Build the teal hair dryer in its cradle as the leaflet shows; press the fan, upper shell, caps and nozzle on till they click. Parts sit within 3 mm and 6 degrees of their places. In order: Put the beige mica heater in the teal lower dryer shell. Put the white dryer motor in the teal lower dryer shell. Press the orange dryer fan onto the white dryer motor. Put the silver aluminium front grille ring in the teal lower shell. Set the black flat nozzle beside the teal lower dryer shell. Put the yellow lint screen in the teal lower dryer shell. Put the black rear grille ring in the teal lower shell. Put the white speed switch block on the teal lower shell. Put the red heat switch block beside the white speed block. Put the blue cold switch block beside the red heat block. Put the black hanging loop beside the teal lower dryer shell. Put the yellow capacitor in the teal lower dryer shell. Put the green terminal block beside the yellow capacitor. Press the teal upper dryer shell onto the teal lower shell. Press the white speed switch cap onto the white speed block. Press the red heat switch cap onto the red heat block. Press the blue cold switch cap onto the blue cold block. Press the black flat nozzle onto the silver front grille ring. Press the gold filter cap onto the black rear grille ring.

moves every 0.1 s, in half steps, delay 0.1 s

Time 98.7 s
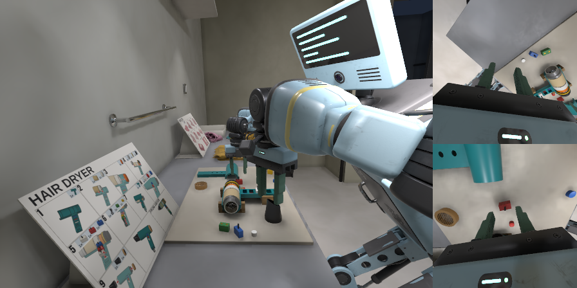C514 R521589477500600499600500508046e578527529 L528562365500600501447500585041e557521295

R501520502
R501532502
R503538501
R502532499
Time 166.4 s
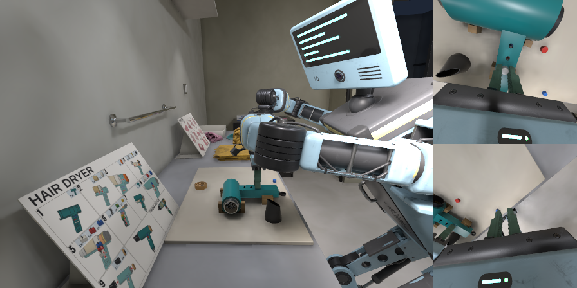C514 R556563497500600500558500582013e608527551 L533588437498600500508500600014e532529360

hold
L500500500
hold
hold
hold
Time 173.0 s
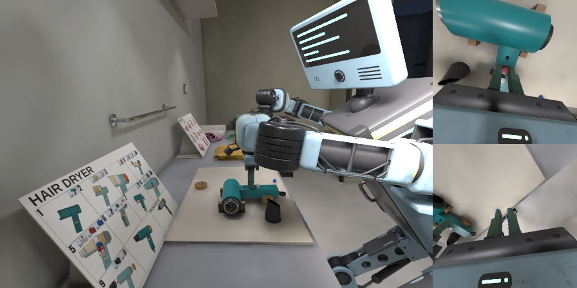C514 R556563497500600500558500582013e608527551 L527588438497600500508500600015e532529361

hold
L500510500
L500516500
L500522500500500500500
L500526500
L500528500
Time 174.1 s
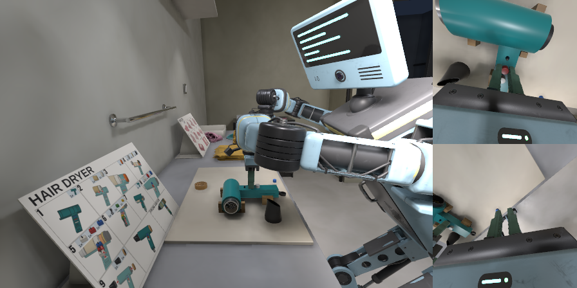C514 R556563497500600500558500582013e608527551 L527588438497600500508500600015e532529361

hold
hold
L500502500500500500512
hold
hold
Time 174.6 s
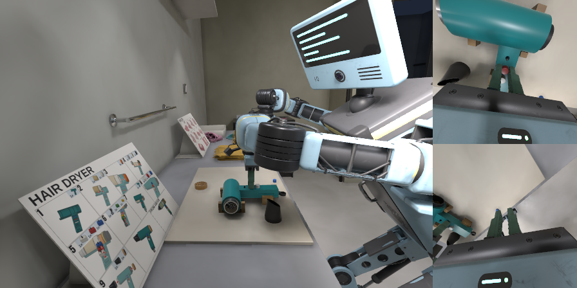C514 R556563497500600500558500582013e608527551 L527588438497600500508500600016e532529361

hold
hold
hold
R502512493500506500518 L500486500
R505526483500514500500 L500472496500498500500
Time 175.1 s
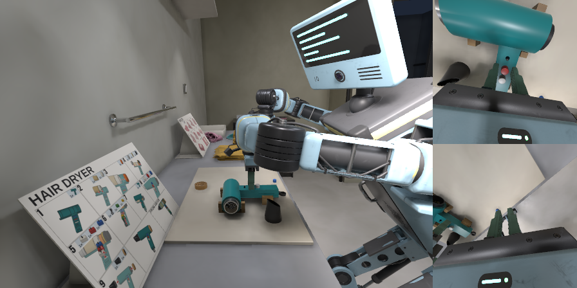C514 R556563497500600500558500581013e608527551 L527588438497600500508500600027e532529361

R510544469500524500500 L501458478500494500500
R514562457500532500500 L499448458500490500500
R516576451500538500500 L499442428500484500500
R517584449498538501500 L501444404499478498500
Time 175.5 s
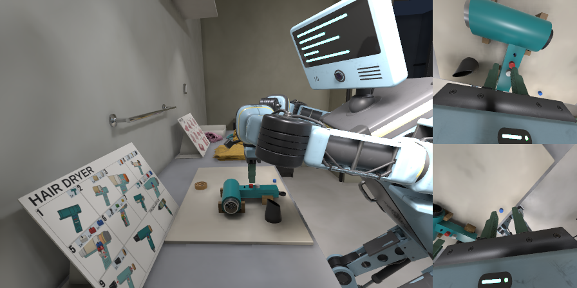C514 R558574490500600500573500568031e605530550 L527578431497600500503500600027e532525356

R516580451498536501500e472522489 L501450389501474497500e518472393
R514572457499532498500e472516489 L501458382501472497500
R510554469499524498500 L502464378499470498500
R506534481500516500500 L503472375499470498500
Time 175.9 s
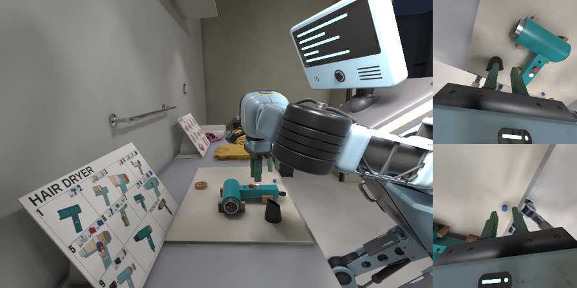C514 R561591480501600500588499548031e599535548 L527568407498600501483499598027e536519333

R504516492 L503476375499470498500
L501482376499470498500
L501488382499472498500e559510406
L502494395499474496500
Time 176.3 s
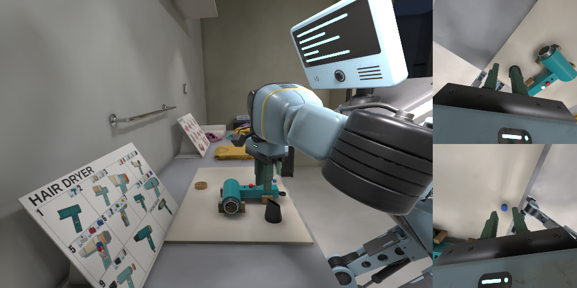C514 R562594478500600500590500543031e597537547 L528563380499600501461498592027e546521309

L501498423497482499500
L499500451497488499500
L500500477
hold
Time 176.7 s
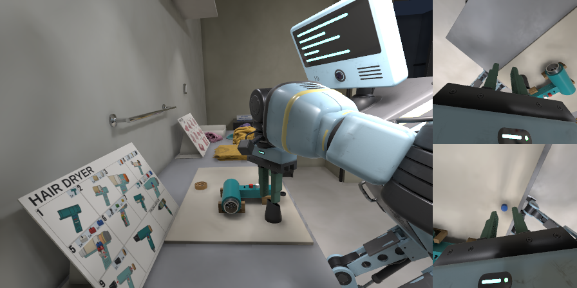C514 R562594478500600500590500543031e597537547 L528563365500600500450500586027e555523295

L500500500500500500500
hold
R500502500
R500508500
R500516500
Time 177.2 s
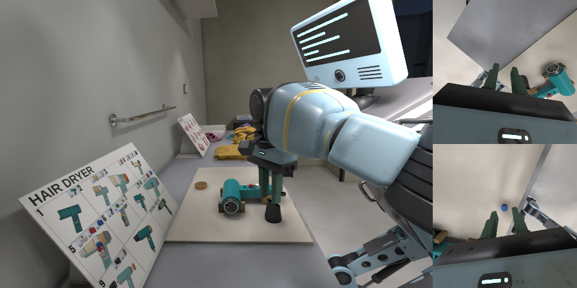C514 R562594478500600500590500543031e597537547 L528563365500600500450500586027e556524295

R498526501498500501500
R497532499
R500528500
R500518500
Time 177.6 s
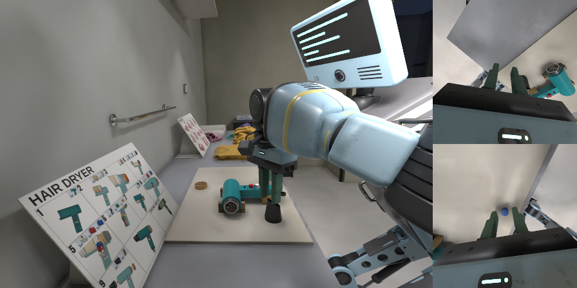C514 R561600478500600499590500543031e597540547 L528563365500600500450500586027e556524295

R500508500
R500502500
hold
R500500500500500500476
hold
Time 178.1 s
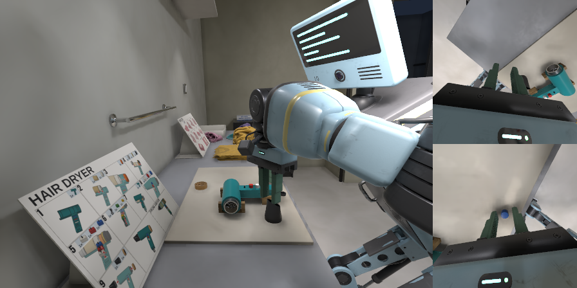C514 R561601478500600499590500543031e597541547 L528563365500600500450500586027e556524295

hold
hold
hold
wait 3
R497490497500498500500
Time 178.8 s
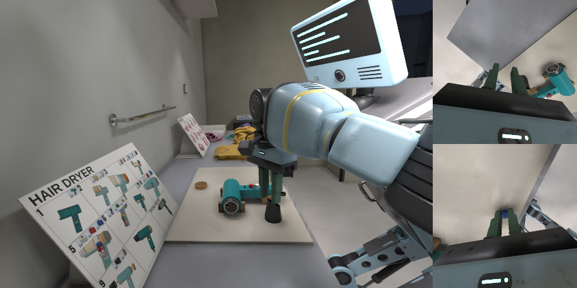C514 R561601478500600499590500543014e597541547 L528563365500600500450500586027e556524295

R492476490500494500500
R478460476500482500500
R462450461500470500500
R442446442500458500500
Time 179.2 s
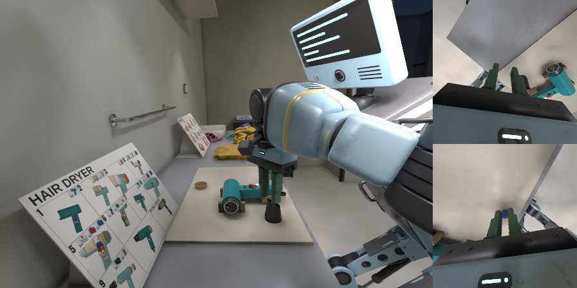C514 R559597476500600499587500549014e594539545 L528563365500600500450500586027e556524295

R431448428500446500500e423468430
R423454420500440500500e420472417
R420460417500438500500e428476414
R419468415500436500500
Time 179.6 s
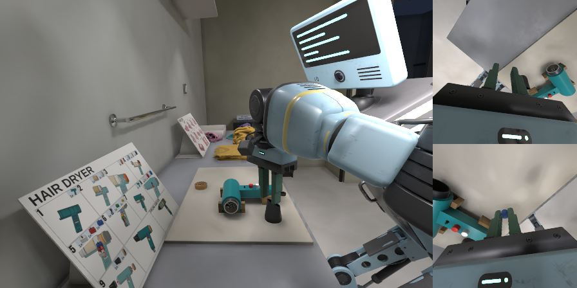C514 R543584459501600499558500581014e574531526 L528563365500600500450500586027e556524295

R420478417499436503500
R431496428499444503500
R442508442499456503500
R463514463501472502500
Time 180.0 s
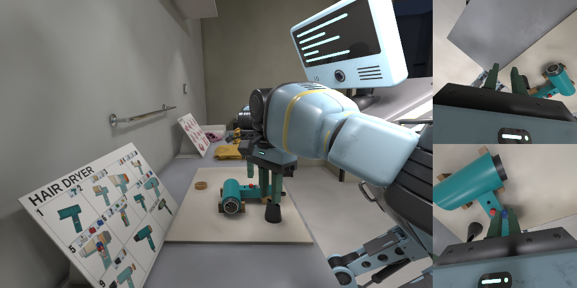C514 R527581442502600499518500598014e563532508 L528563365500600500450500586027e556524295

R480514482501486502500
R493510494
R500504500498498501500
R501502502
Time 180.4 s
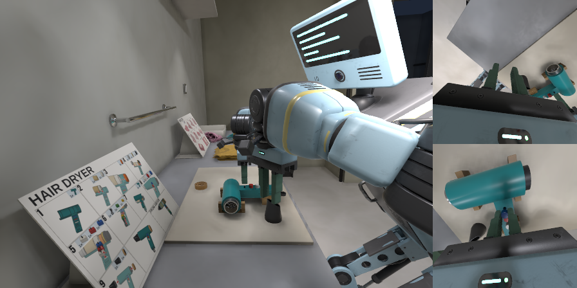C514 R523583438501600500508500600014e562533504 L528563365500600500450500586027e556524295

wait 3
R500500500
hold
hold
R499506498502500499500
R499512498
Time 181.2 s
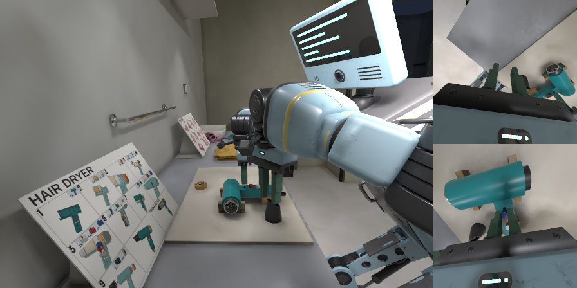C514 R523583438501600499507501600014e562533505 L528563365500600500450500586027e556524295

R499514498
R500512500
R500510500
R500510500
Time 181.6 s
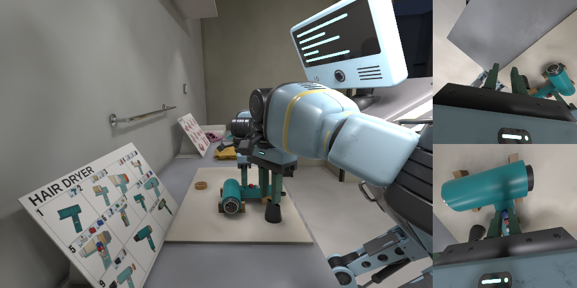C514 R523586438501600500507500600014e562534504 L528563365500600500450500586027e556524295

R500508500
R500506500
hold
hold
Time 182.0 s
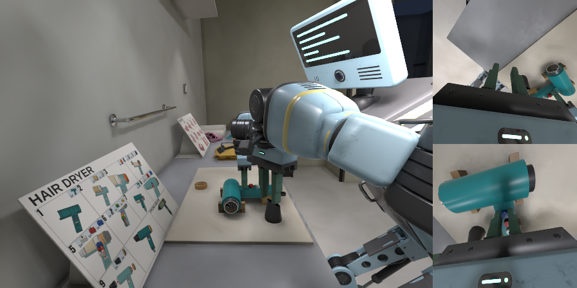C514 R523587438501600500507500600014e562535504 L528563365500600500450500586027e556524295

R500510500
R500516500
R500522500
R500526500
R501528502
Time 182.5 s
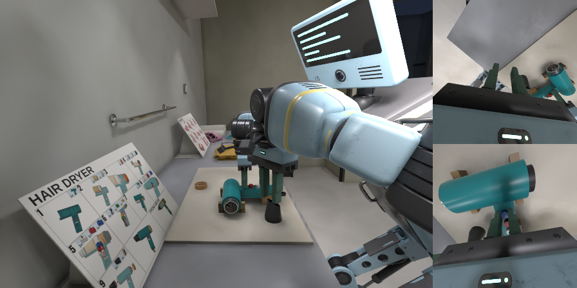C514 R523587438500600500508500600014e562535504 L528562365500600500450500586027e556524295

hold
R500522500
R500514500
R500508500
R500502500
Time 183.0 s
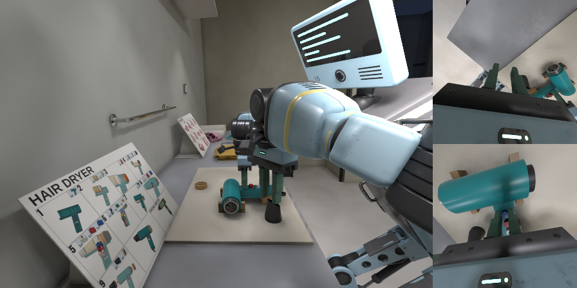C514 R523587438501600500508500600014e562535504 L528563365500600500450500586027e556524295

hold
hold
hold
R500502500500500500512
hold
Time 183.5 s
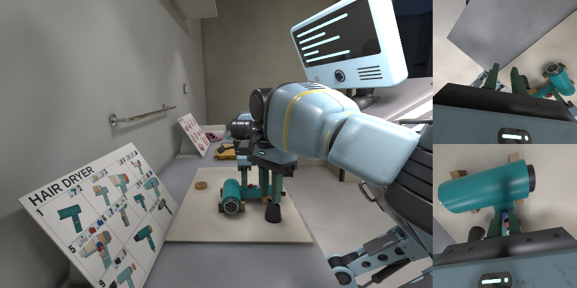C514 R523587438501600500507500600015e562535504 L528563365500600500450500586027e556524295

hold
hold
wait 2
R501488502 L502502510504494500540
R502474506 L506506523510486498540
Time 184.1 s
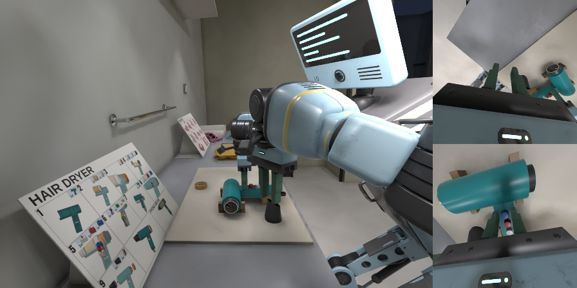C514 R523588438501600500508500600026e562535504 L528563365500600501449499586027e556524295

R509460518500504500500 L513512542520474497540
R520450535500510500500 L517516558528462494526
R532444558500516500500e532466558 L521520567534456489500
R542446578500520500500e545466575 L523524575538452486500
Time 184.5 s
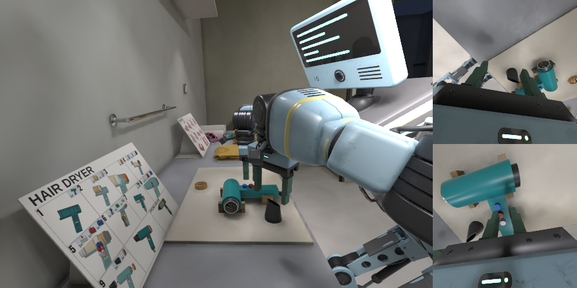C514 R526578444501600500512500599026e564531508 L531565376501598517431488571070e555525295

R548452589500524500500 L524530576538452482500
R552458596502526499500 L524534576537452480500e500520496
R554464599502526499500 L521536575538454475500
R556470601499526498500 L523538575537458473500
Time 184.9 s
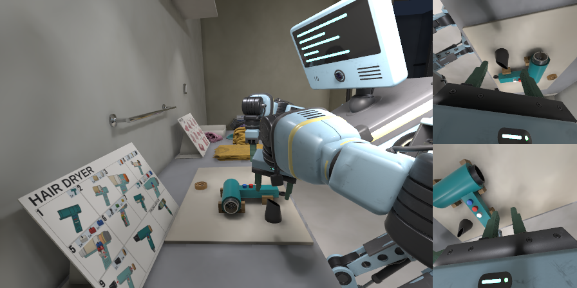C514 R537568463500600500530500595026e575526526 L536572392503589545409484538070e555530293

R556476601499526498500 L520542565533464473500
R555482601500526500500e588500570 L516542554528470477500
R552488594500524500500e589500561 L511534536520480484500
R546492583502522499500 L508522521511490490500
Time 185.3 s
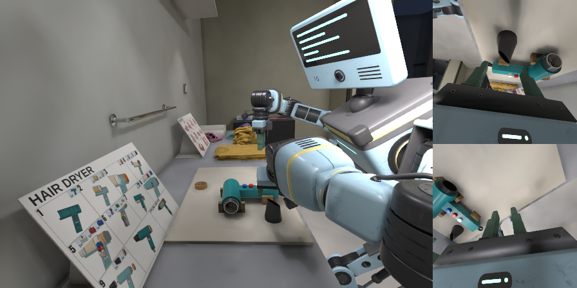C514 R549563485500600499548501588026e593526542 L540581405505576565401497511070e554537294

R534498562502516499500 L503512509
R522498541500510500500 L499504503502498499500
R511500519
R504500505501502497500
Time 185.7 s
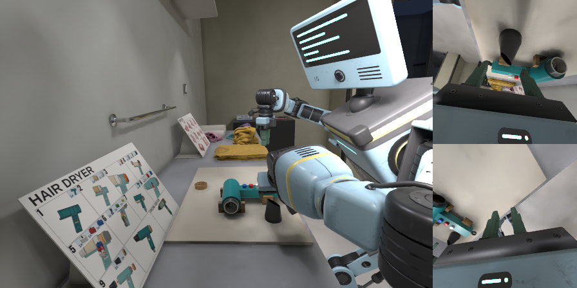C514 R556563497499600500557501582026e608528551 L541583407505574568400499508070e553539294

hold
R497500499500500500500
hold
hold
L500512500
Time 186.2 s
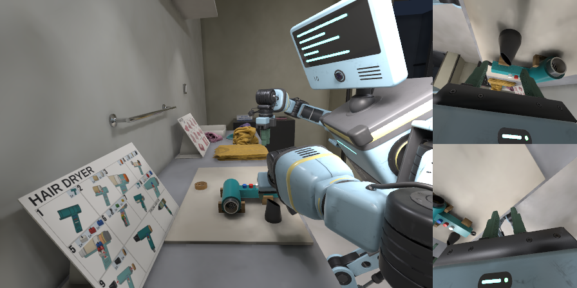C514 R556563497500600500557500582026e607528551 L541583407505574568400499508070e553539294

L500526500
L498542501
L498554501498500501500
L500558500
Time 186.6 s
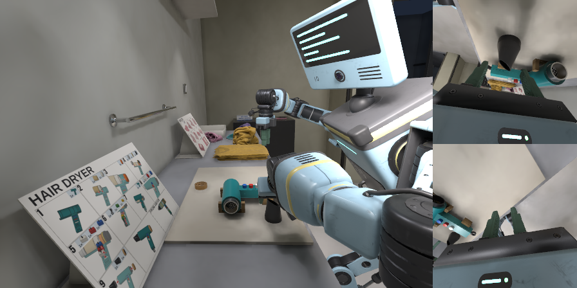C514 R556563497500600500557500582026e607528551 L541588407505574568400499508070e553541294

L500552500e496512501
L500538500e497508503
L498524501
L500512500
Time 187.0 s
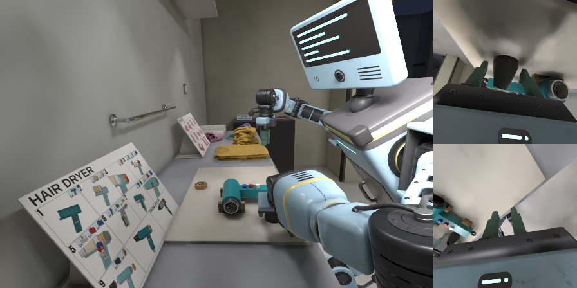C514 R556563497500600500557500582026e607528551 L541599407505574567400499508070e552545295

hold
hold
L500500500500498500473
hold
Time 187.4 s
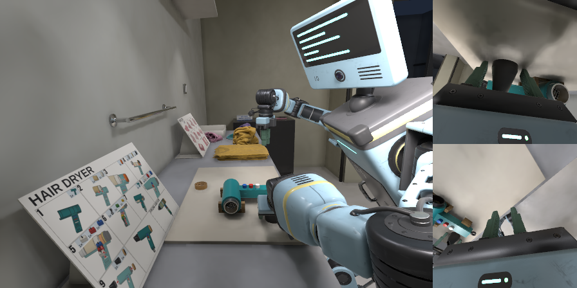C514 R556563497500600500557500582026e607528551 L541601407505574567400499508070e552546296

hold
hold
hold
hold
L500490500501502502500
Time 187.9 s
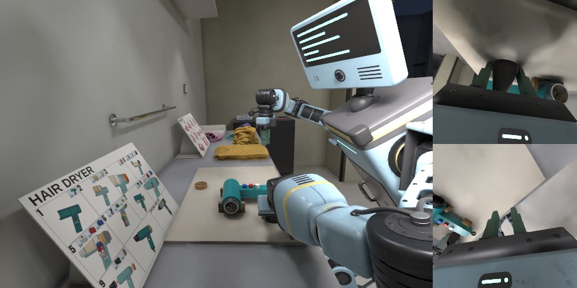C514 R556563497500600500557500582026e607528551 L541601407504574567400499507052e552546296

L497478499501506504500
L493470498500514513500
L487466500501522525500
L483468500503532537500
